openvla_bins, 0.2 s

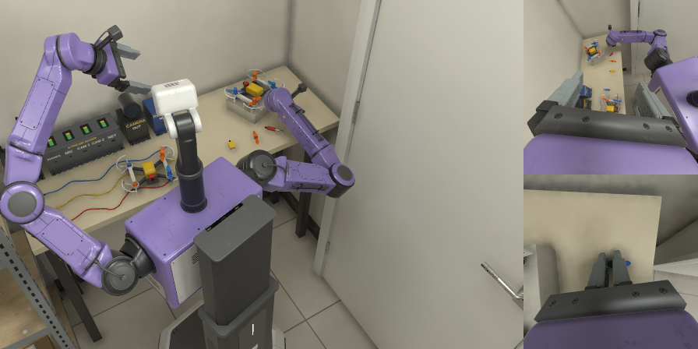R 136 -216 1913, 39 16 91, 76 51 -42, 14. L -307 -257 1289, 58 4 81, 34 89 -29, 94. Base. Camera 1318, 2 -66 -75

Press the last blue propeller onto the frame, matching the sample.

128 128 128 128 128 128 0 128 128 128 128 128 128 255 128 128 128
